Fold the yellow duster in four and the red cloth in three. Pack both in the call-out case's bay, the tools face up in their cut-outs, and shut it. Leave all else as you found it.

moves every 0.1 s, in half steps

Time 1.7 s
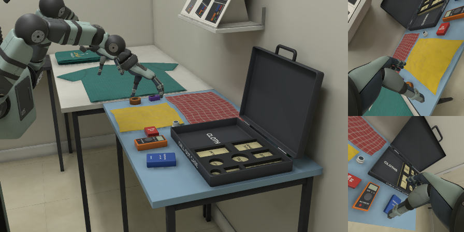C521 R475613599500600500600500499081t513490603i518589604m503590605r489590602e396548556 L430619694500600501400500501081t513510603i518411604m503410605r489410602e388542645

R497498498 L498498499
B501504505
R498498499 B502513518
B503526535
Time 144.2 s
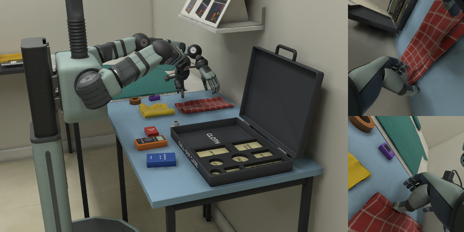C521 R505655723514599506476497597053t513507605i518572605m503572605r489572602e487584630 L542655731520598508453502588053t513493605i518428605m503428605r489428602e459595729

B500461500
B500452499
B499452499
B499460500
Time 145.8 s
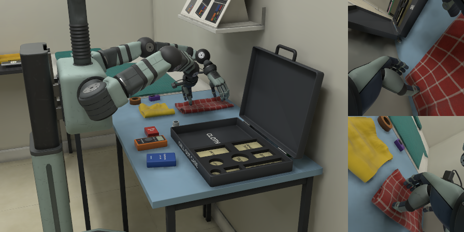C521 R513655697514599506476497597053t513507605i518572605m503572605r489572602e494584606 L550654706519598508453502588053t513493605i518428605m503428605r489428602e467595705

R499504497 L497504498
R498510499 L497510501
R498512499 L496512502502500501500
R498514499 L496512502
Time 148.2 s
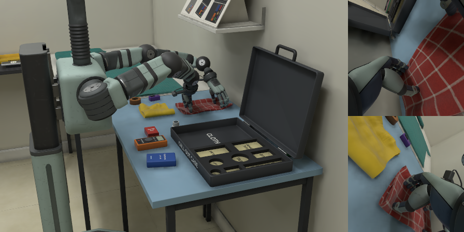C521 R513664698515599506476497597053t512506604i518572605m503572605r489572602e495590608 L550664707519598509453501588052t512493605i517429605m503428605r489428602e468603705

Rt501503500i500498500m500498500r500499500 Lt501499500i500501500m500502500r500502500
Rt501506500i500495500m500495500r500495500 Lt501495500i500505500m500505500r500505500
Rt500509500i500491500m500492500r500492500 Lt501492500i500509500m500508500r500508500
Rt500512500i500489500m500490500r500490500 Lt501489500i500511500m500510500r500510500
R498504499t501506500i500496500m500495500r500495500 Lt501489500i500511500m500510500r500505500
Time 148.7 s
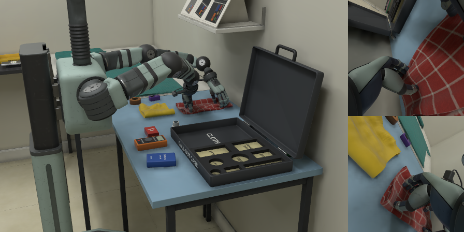C521 R513664697515599506476497597039t511512604i518563605m503564605r489564603e495590608 L550664707519598509453501588040t512488605i517435605m503436605r489436602e468603705

Rt502506500i500498500m500499500r500495500 Lt501491500i500505500m500505500r500505500
Rt502510499i500496499m500499499r500495500 Lt501496500i500504500m500504500r500504500
Rt502511499i500495499m500498499 Li500501500m500500501r500504500
Ri500495499m500497499r500497500 Lt501496499i500504499m500502500r500506500
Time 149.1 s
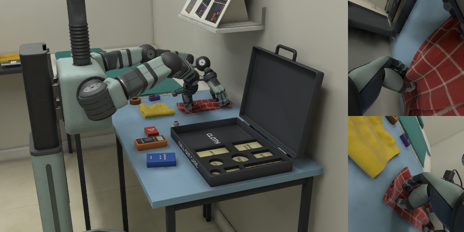C521 R513664698515599506476497597028t511520604i518559605m503561604r489558603e495590608 L550664707519598509453501588028t512482605i517441605m503441605r489441602e468603705

Rt502507499i500496500m500497500r500497500 Lt501491498i500507499m500503499r500506500
Rt502506499i500496500m500497500r500497500 Lt501489498i500507499m500504499r500505500
Rm500497500r500497500 Lr500503500
Rt501505499i500497499m500497500r500497500 Li500504499m500502500r500503500
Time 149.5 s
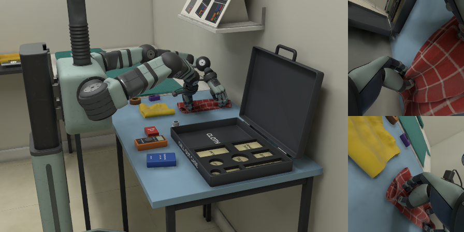C521 R513664698515599507476497597019t512525603i518555605m503558604r489555603e495590608 L550664707519598509453501588015t513473603i517447605m503445605r489447602e468603705

Ri500497499m500497500 Lt500499500i500502500m500502500r500503500
Rt501504500r500498500 Lt500501500r500503500
Rt501502500i500498500r500498500
Rt501500501i500499501r500498500 Lt500502501r500502500
Rt500498501r500498500 Lt500502501i501500500
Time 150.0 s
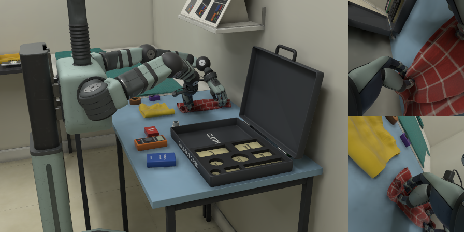C521 R513664698515599507476497597014t513528603i518553605m503555604r489551603e495590608 L550664707519598509453501588014t513474604i517448605m503447604r489451602e468603705

Rt500498501m500499501r500498499 Lt500502501
Rt500498501r500498499 L497504498
Rr500498500
Rm500499500r500498500 Li500500501
R499504497 Lm500500501
Rm500499500r500498500 Lr500501500
hold
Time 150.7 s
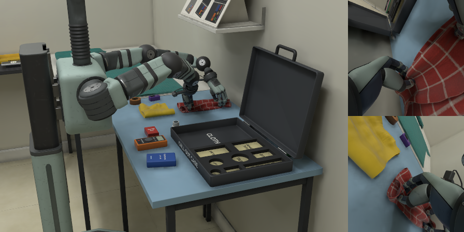C521 R513664698515599507476497597013t512527604i517552605m503553605r489548603e495590608 L550664707519598509453501588014t513475604i518449605m503447605r489452603e468603705

Lm500501500r500502500
hold
Rt501500500i500499500m500499500 Lt500499500i500501500m500501500
Rt501506498i500496499m500497499 Lt501492498i500504499m500503499
Rt502513496i500492498m500496498 Lt501486495i500508497m500504498
Rt502517494i500490497m500495498 Lt502482494i499511497m500506498
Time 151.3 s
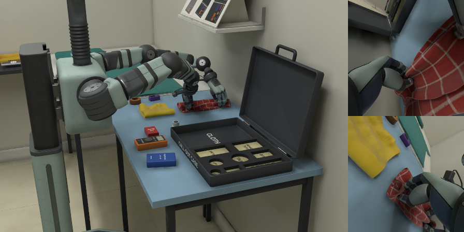C521 R513664698515599507476497597004t513533602i518549604m503550604r489548602e495590608 L550664707519598509453501588006t513469602i518452604m503451604r489453603e468603705

Rr501499500 Li499509497r500501500
Ri499491497m500497499r501498500
Rm501496499 L497504498t502487495i500509497m500503499r500502500
hold
Rt502511496i500491497r500498499 Lt502486495m500504499r500502499
R499504495i500490497m500496499 Li500510496
Lr500502500
Rt502512495r500498500 Lt502485494i499511496r500502500
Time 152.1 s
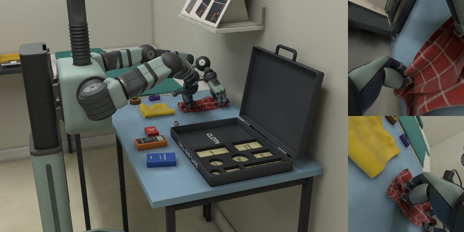C521 R513664698515599507476496597001t513535602i517548605m504548604r490546602e495590607 L550664707519598509453501588002t513467603i518453605m503453604r489456602e468603705

Rt502513495i500490496m500495498 Lm501504498
hold
hold
Ri499490496r500498500 Lm500504499
hold
L498504496
R498504496 Lm500504498r500501500
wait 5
R498498496 L497498498
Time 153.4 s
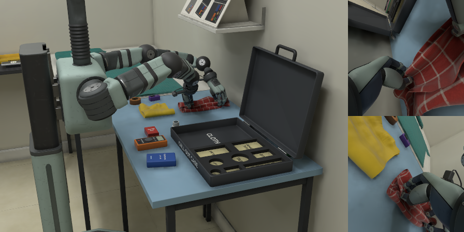C521 R513664698515599507476497597000t513535602i518548605m503548604r490544603e495590607 L550664707519598509453501588001t513467603i517453605m503454604r489457603e468603705

R498492496 L497492498
R498484496 L495482497
R495474497 L495474497
R494470499 L493470496
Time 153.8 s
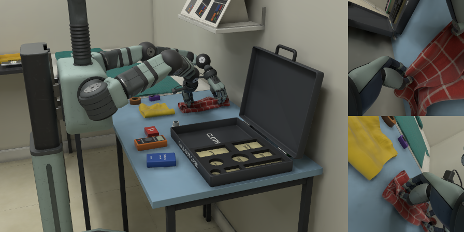C521 R513660698514599507476497597000t513535602i518547605m503548605r490544603e494588607 L550660707519598509453500588001t513467603i517453605m503454604r489457603e468600705

R494470499 L493470496
R494474499 L492472498
R494474499 L492474498
R494472499 L492472498
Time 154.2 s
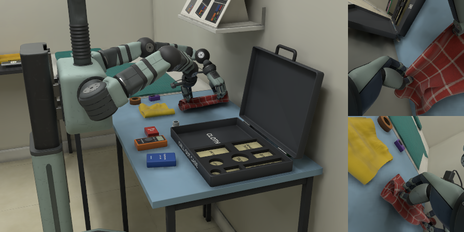C521 R512654698514599507476497597000t513535602i518547605m503548605r490544603e493584607 L549654708519598509453500588001t513467603i517453605m503454604r489457603e467595705

R494472499 L490472497
R494476499 L490474497
R492480498 L490480497
R494484499 L492484498
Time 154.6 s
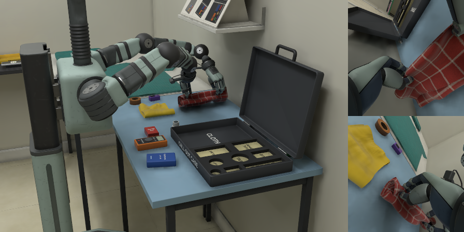C521 R511650698515599507476497597000t513535602i518547605m503548605r490544603e492581606 L548649708519598510453500588001t513467603i517453605m503454604r489457603e466591705

R496488500 L494488499
hold
hold
R498498496
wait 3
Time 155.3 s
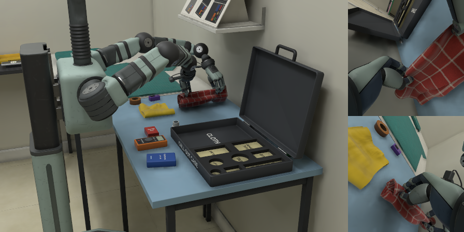C521 R511649699514599507476497597000t513535602i518547605m503548605r490544603e492580606 L547648708519598509453500588001t513467603i517453605m503454604r489457603e465590706

R493490496 L492488493
R490478494 L488478493
R485466491 L483466490
R477460488 L475460487
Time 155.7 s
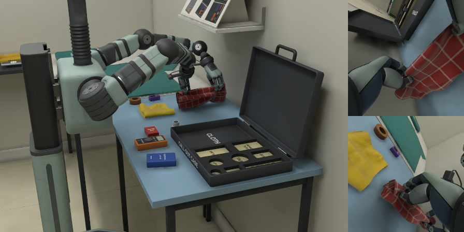C521 R509645698514599507476497597000t513535602i518547605m503548605r490544603e491577605 L546644708519598510453500588001t513467603i517453605m503454604r489457603e464585705

R469460486 L469460482
R465466481502498501500e501476479 L466468479502500501500
R463474476e508480472 L464474474503500502500
R465482470504500500500 L464480467505500503500
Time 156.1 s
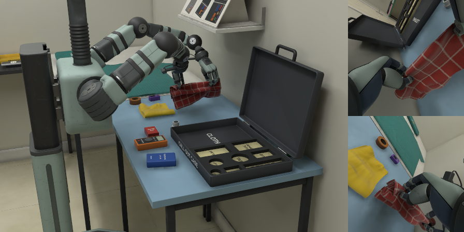C521 R502637694514599507475496597000t513535602i518547605m503548605r490544603e491570599 L539637704518598511453499588001t513467603i517453605m503454604r489457603e460571700

R464486467 L464484462505502503500
R466488463503500502500 L467488462505502503500
R471490459 L473490460
R477492456502500501500 L477492456
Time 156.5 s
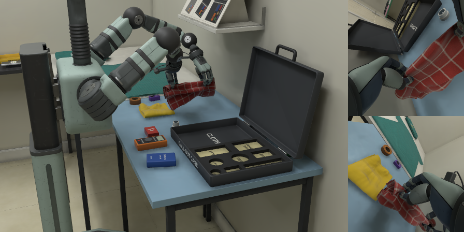C521 R495635687513599510475494597000t513535602i518547605m503548605r490544603e493565591 L532635696517598514453495588001t513467603i517453605m503454604r489457603e457560691

R484496453 L485496451
R489496452 L490496450502500501500
R494498455 L497496454
R499498460 L500496461
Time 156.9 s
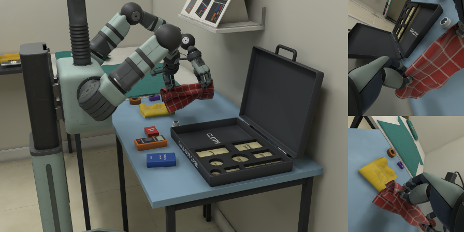C521 R493634677513599510476493597000t513535602i518547605m503548605r490544603e494562582 L530634686516598515453494588001t513467603i517453605m503454604r489457603e456555683

R501498471 L501498471
R501498479 L501500479
R499500490
hold
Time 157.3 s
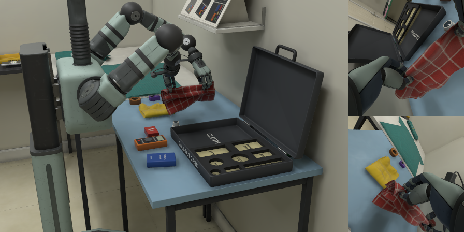C521 R493634672513599510476493597000t513535602i518547605m503548605r490544603e495561578 L530634682516598515453494588001t513467603i517453605m503454604r489457603e457555681

hold
hold
hold
hold
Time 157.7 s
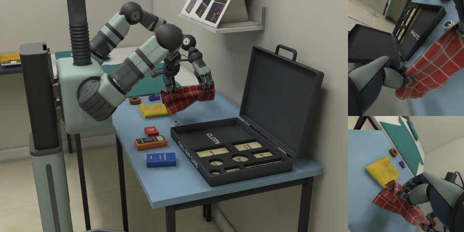C521 R493634672513599510476493597000t513535602i518547605m503548605r490544603e495561578 L530634682516598515453494588001t513467603i517453605m503454604r489457603e457555681

hold
L502498501
hold
hold
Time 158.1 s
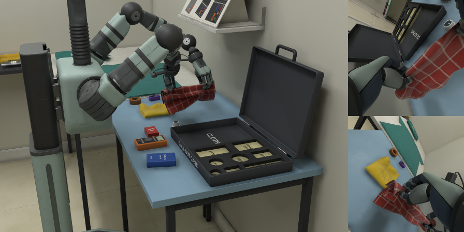C521 R493634672513599510476493597000t513535602i518547605m503548605r490544603e495561578 L530634682516598515453494588001t513467603i517453605m503454604r489457603e457555681

hold
hold
hold
hold
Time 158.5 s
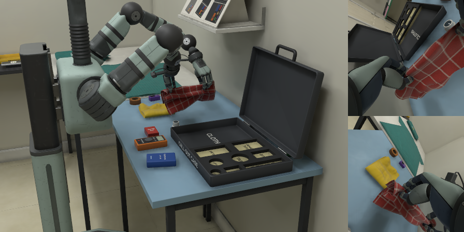C521 R493634672513599510476493597000t513535602i518547605m503548605r490544603e495561578 L530634682516598515453494588001t513467603i517453605m503454604r489457603e457555681

hold
hold
hold
hold
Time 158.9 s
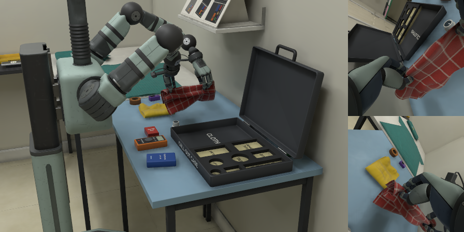C521 R493634672513599510475493597000t513535602i518547605m503548605r490544603e495561578 L530634682516598515453494588001t513467603i517453605m503454604r489457603e457555681

hold
hold
R501494487 L502496489
R504490477 L506494478
R510488464 L511492462
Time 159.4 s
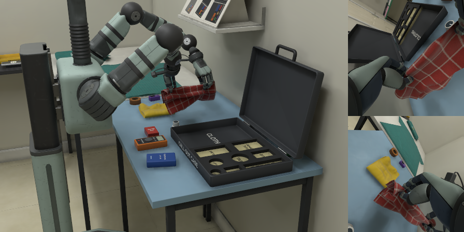C521 R494634670513599510475493597000t513535602i518547605m503548605r490544603e495560576 L531634680516598515453494588001t513467603i517453605m503454604r489457603e457555680

R513486454 L515490455
R515486451 L515490451
R515490451e505504452 L515492451
R514494453e505506452 L517494452
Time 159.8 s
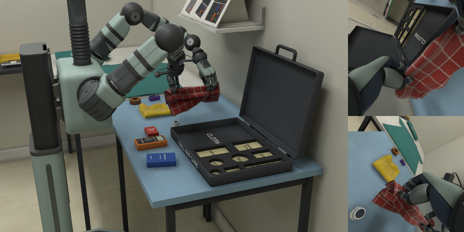C521 R498631660513599510475493597000t513535602i518547605m503548605r490544603e495559565 L535632670516598515453494588001t513467603i517453605m503454604r489457603e458555674

R514496453e504504454 L517496452
R513498452 L514498453
R513500452 L514500453
R514500453 L516500454
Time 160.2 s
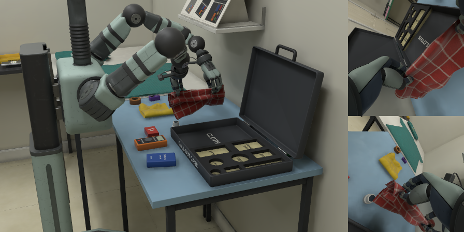C521 R502631650513599510476493597000t513535602i518547605m503548605r490544603e495560555 L539632660516598515453494588001t513467603i517453605m503454604r489457603e460556669

R514500453 L517500452
R514502453 L516500454
R513506454 L515502455
R512512456 L514508457
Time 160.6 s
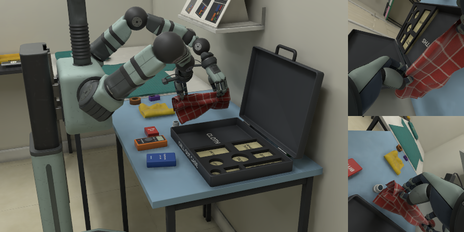C521 R506632639513599510476493597000t513535602i518547605m503548605r490544603e494562545 L543633649516598515453494588001t513467603i517453605m503454604r489457603e462558664

R513520459 L515516460
R511528462 L514526464e518524497
R511534467 L513530466e519524504
R509534466i499490496 L512532468e520526502
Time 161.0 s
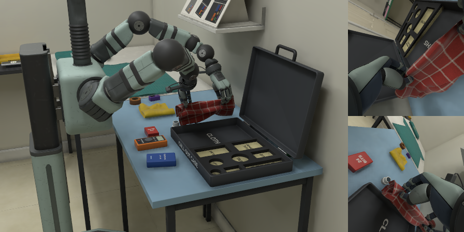C521 R509637631513599511476493597000t513535602i518547605m503548605r490544603e495565538 L546638640516598515453494588001t513467603i517453605m503454604r489457603e465562662

R507534465 L512530465e519526500
R508532463 L510530464e518528497
R508532463 L510530464e518530497
R508532463 L512528465e519532495
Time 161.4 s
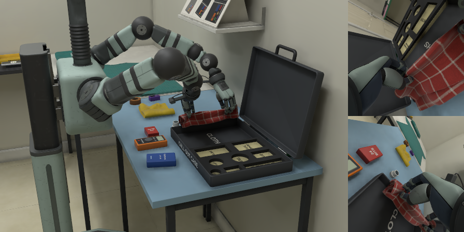C521 R512645623513599511476493597000t512535602i517547604m503548605r490544603e495570532 L549645632516598515453494588001t513467603i517453605m503454604r489457602e469567661

R508532463 L511528467e519532495
R508532463 L511530467e519536495
R507534465 L511530467e520538493
R507536465 L511532467e520540491
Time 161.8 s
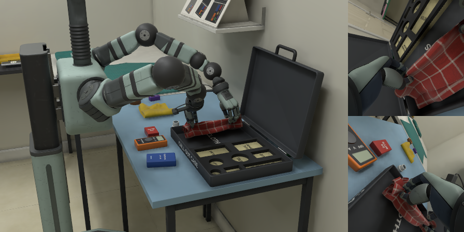C521 R514652614513599511476493597000t512535602i517547604m503548604r489544603e494575526 L551652624516598515454494588001t513467603i517453605m503454604r489457602e472574660

R509534466 L511530467
R508530467 L510528471500498500500
R505526473 L507524476e514538492
R502520480 L505518484
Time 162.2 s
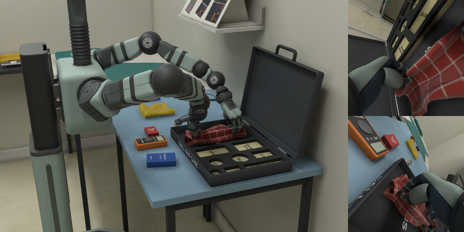C521 R517658607514598511476493597000t512535602i517547604m503548604r489544603e494579522 L554659616515598515453494588001t513467603i517453605m503454604r489457602e475581657

R501514487 L502512492
R500508493 L502506497
hold
hold
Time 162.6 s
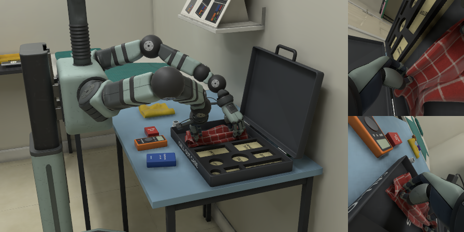C521 R518660605514598511476493597000t512535602i517547604m503548604r489544603e494580521 L554661615515598515453494588001t513467603i517453605m503454604r489457602e476584656

hold
R497504498 L499500502
R499508495 L501502498
R500508493 L503504495
R498508492 L502504497
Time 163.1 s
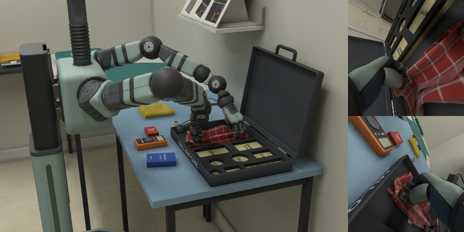C521 R518661605514598510476493597000t512535602i517547604m503548604r489544603e493580521 L555661613515598515453494588001t513467603i517453605m503454604r489457602e477585655

L500504500
hold
R497502501 L498500503
hold
Ri500490497r500499499 Lt501485494
Rt501503498i501499499m500502500r499506500 Lt500495498i500502499m500496501r500493501
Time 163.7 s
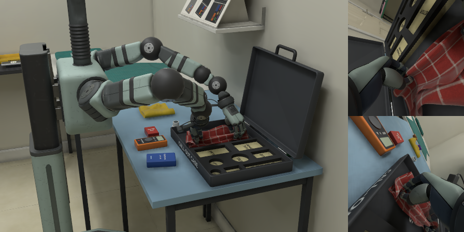C521 R518662604514598511476493597000t512535602i517547605m503548604r489544603e493581520 L555662613516598515453494588001t514467603i517453605m503454604r489457602e477586655

Rt500484502i501515501m500516501r499517501 Lt499513502i500485501m500482502r500483501
Rt500471502i501524501m500524501r500526500 Lt499527502i500474501m500477502r499474500
R497500501500500500500t500471502i500525501m500519501r501520499 Lt499528501i500474500m500482500r501475499
Rm500512499 Lt500518500i500485499m500487499
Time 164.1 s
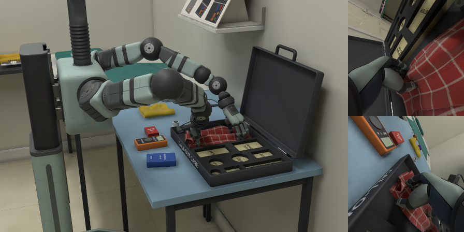C521 R518662604513599510476493597044t512512605i518568606m503569606r489568603e493581520 L555662613516598515453494588044t513488605i518431606m503433606r489433603e477586655

Rt500493500m500506500r501507499 Li500495499
Ri500501500m500503500
Lr500499500
hold
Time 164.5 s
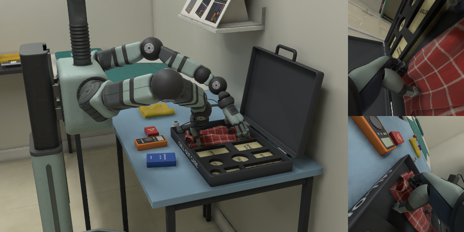C521 R518662604513599510476493597057t512504605i517574606m503574605r490575602e493581520 L555662613515598515453494588058t513496605i518426605m503426605r490425602e477586655

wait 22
R498498503 L495498504
hold
R498500503
hold
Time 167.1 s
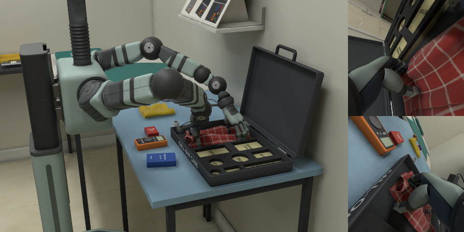C521 R518662604513599510476493597057t512504605i517574606m503574605r490575602e494581521 L555662613515598515453494588058t513496605i518426605m503426605r490425602e477585655

R497498501
L497496501t500502500i500498500m500498500r500498500
R497496501 L497480501t500504500i500496500m500495500r500496500
R497494501 L496460502i500496500
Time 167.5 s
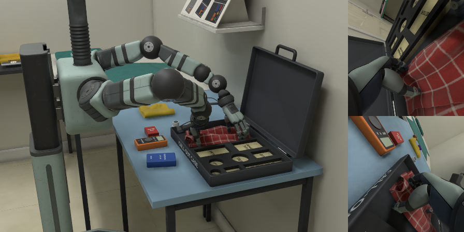C521 R518662604513599510476493597057t512504605i517574606m503574605r490575602e494581521 L555659613515598515453494588063t513499605i518423605m503423605r490423602e476584655

R497492501 L489438510
R497490501 L478426517
R496490502 L463432531
R496490502e499504497 L450448545498502499500e467434543
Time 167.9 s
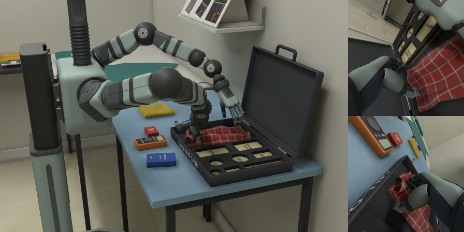C521 R518660604513599511476493597057t512504605i517574606m503574605r490575602e493580520 L549645619516598515453494588066t513500605i518422605m503421605r490421602e471572659

R499488502 L443464552497502501500e465442554
R499490502 L438476556496502502500e465450554
R499490502 L436482560493504503500
R497490501 L436486560492506505500
